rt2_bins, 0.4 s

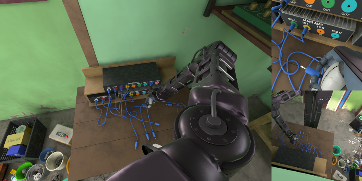R 339 -335 71, -10 65 -76, 74 -46 -50, 2, tips 15 28 90, 15 48 91, 5 38 53, -8 37 47, -18 35 43. Base. Head -41 54. Camera 105 -52 744, 45 -38 -81, -65 -76 0

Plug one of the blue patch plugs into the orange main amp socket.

0 131 130 131 146 145 120 255 128 128 128 128 128 128 128 128 128 128 128 128 128 128 128 128 128 128 128 128
